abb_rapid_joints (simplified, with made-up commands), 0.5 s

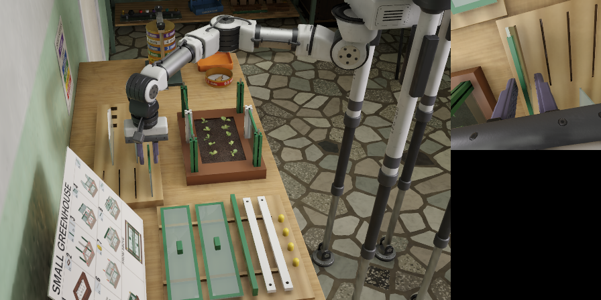R joints 24 92 -92 75 92 -88 -38, 835 149 99, 0 0 -100, 100 -1 0, 26. Torso joints 638. Base. Camera 830 1316 1013, -14 -78 -61, -99 17 1
MoveAbsJ [23.6,92.0,-92.1,75.4,92.4,-88.4,-37.6], v10, fine, tool0;
g_MoveTo 26.3;
Set_torso [638.3];
Set_base [0.0,0.0,0.0];

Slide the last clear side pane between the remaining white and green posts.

g_MoveTo 0.3;
